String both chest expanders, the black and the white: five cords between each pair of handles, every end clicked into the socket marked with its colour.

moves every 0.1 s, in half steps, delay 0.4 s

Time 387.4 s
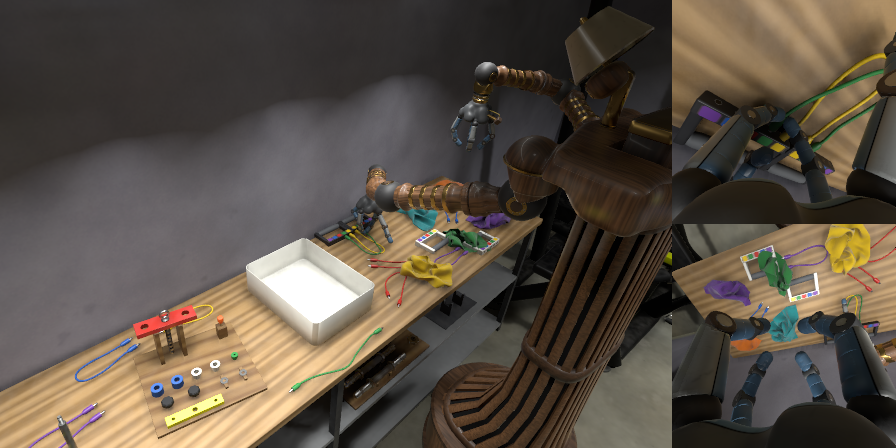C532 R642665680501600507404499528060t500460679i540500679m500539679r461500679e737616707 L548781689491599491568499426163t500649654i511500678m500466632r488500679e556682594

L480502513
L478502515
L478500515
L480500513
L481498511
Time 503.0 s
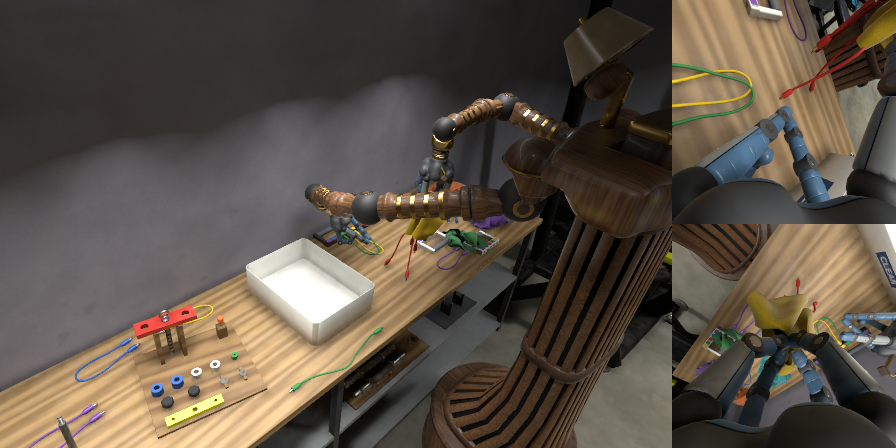C532 R599701623500600500430500572008t500496677i512507679m502523673r488509679e676630693 L543758639576563485562422488163t500649654i504508681m500466632r491499683e535675562

hold
R504498499
hold
hold
L504498497
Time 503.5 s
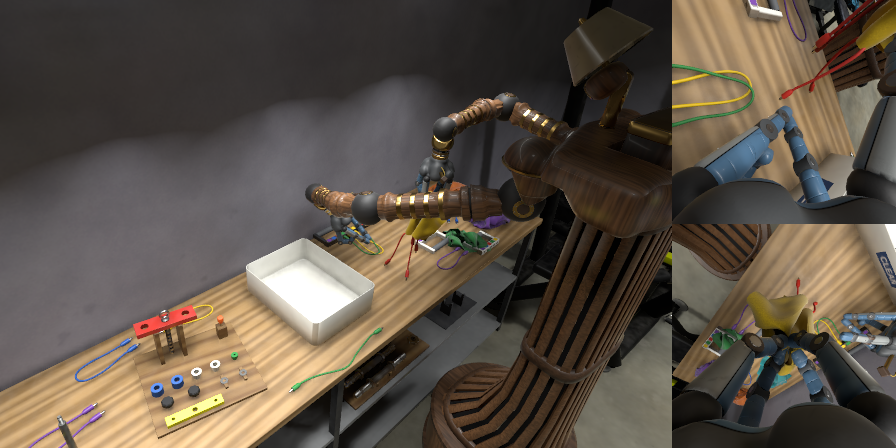C532 R599701623500600500430500572008t500496677i512507679m502523673r488509679e676630693 L543758639576563485562422488163t500649654i504508681m500466632r491499683e535675562

hold
hold
hold
hold
hold
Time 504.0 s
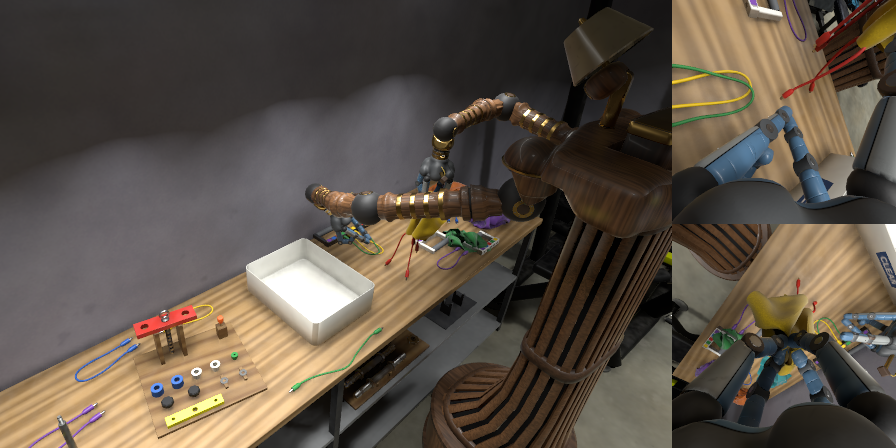C532 R599701623500600500430500572008t500496677i512507679m502523673r488509679e676630693 L543758638576563485562422488163t500649654i504508681m500466632r491499683e535675562

hold
hold
hold
R502486500 L501488494504500499500
R502470500 L500474488508498497500
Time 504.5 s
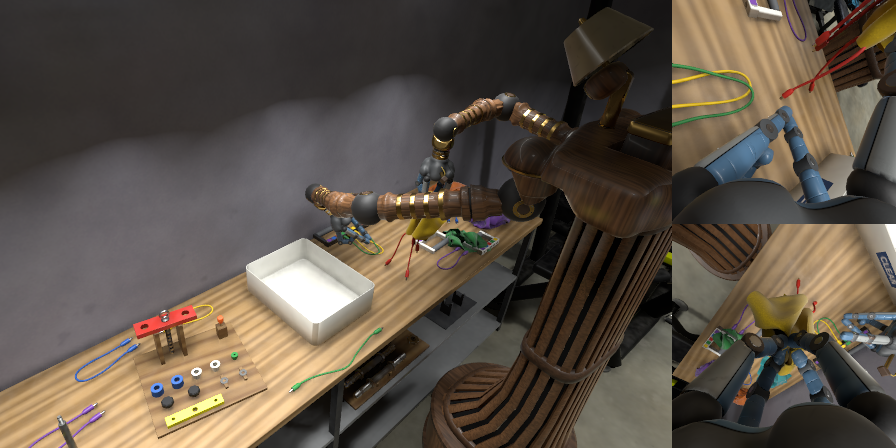C532 R599701623500600500430500572008t500496677i512507679m502523673r488509679e676630693 L543758638576563485562422488163t500649654i504508681m500466632r491499683e535675562

R504454497 L499456478513496494500
R503442495 L500440470517494489500e483490440
R497438496 L497430464520492487500e483490428
R491440495 L496430460526492484500e488500419
R485442494 L493438453530490481500
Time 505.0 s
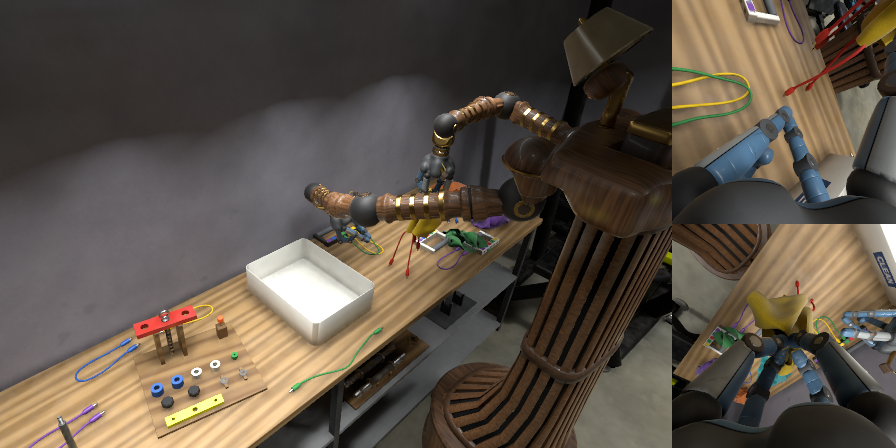C532 R599696623500600500430500572008t500496677i512507679m502523673r488509678e676629693 L543754637577562488561422486163t500649654i504508681m500466632r492499683e534675558

R477444495 L492444449532490481500
R471448492e474472476 L494454446533488479500
R468450491 L494462444535488477500
R466450491 L494470444535490477500
R466452489 L494474446535490479500
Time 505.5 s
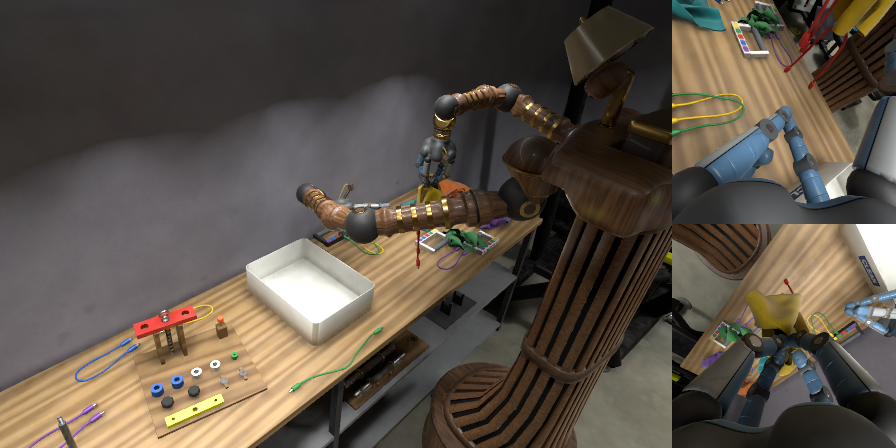C532 R596680622500600500430500572007t500496677i512507679m502523673r488509678e675620690 L541737627585552509552420471163t500649654i504508681m500466632r491499683e529673533

R464452491 L496476446535490479500e532552443
R464452491 L496478448533490479500e531548453
R466454491 L496482458526492484500
R468454491 L498488472519494489500
R475462492502500502500e477478469 L502492488509498493500
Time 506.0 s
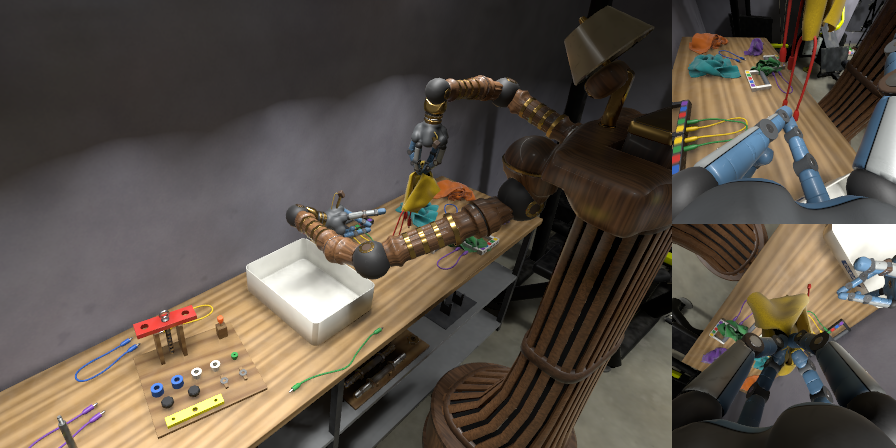C532 R585666619500600500430501572007t500496677i512507679m502523673r488509678e668613684 L539727612590529532542424450163t500649654i504508681m500466632r491499683e535686509

R483474494
R494484499
hold
R504498499
hold
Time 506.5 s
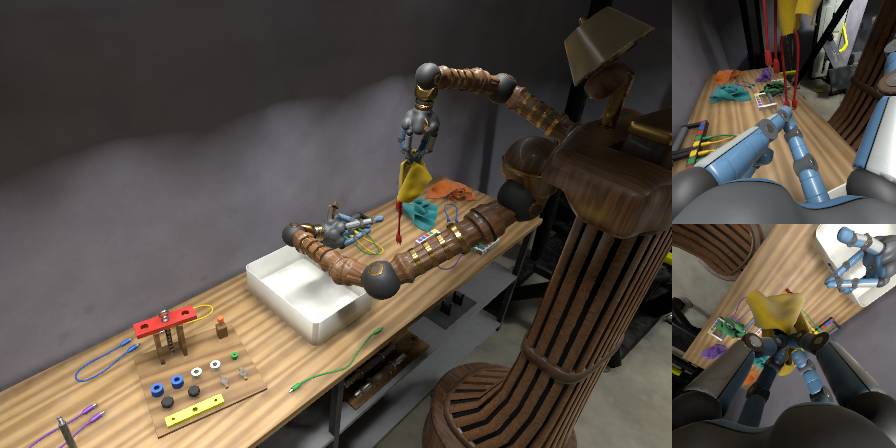C532 R576655617500600500430500572007t500496677i512507679m502523673r488509678e661607675 L538723605590512541537430439163t500649654i504508681m500466632r491499683e542695498

hold
hold
hold
Lt500499501i499496500m500499503r501503499
Lt500492507i524496508m500490522r477502506
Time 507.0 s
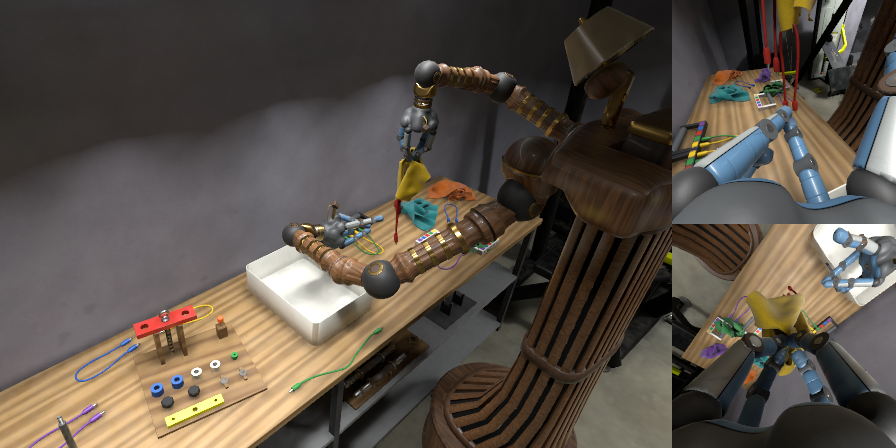C532 R575654617500600501430500572007t500496677i512507679m502523673r488509678e660606674 L538723605591512541537430439163t500649654i504508681m500466632r491499683e542695499

Lt500480516i565496510m500463543r438501508
Lt500469520i593495501m500436542r412500499
Lt500470517i589496491m500437523r422499491
Lt500480509i552497488
Li526499490m500483498r477500491
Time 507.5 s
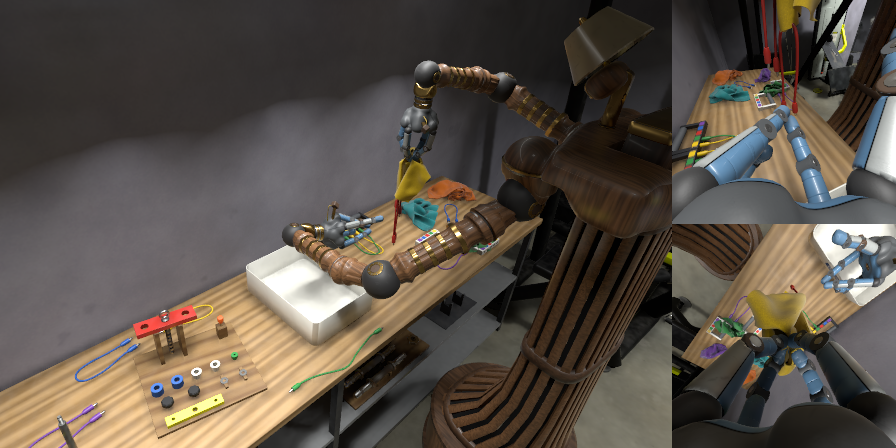C532 R575654617500600501430499572007t500496677i512507679m502523673r488509678e660606674 L538723605591512541537430439163t500644659i512505685m500461646r482501686e542695499

hold
hold
hold
hold
hold
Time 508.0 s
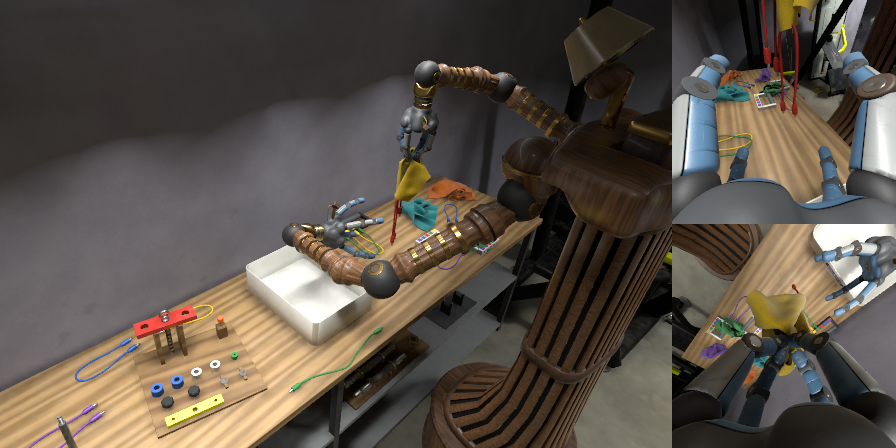C532 R575654617500600501430500572007t500496677i512507679m502523673r488509678e660606674 L538723605591512541537430439195t500610679i607501680m500392679r393500680e542695499

hold
hold
hold
L510498501t500496500i497499500m500503500r504500500
L517498504t500490500i492499500m500508500r509500500
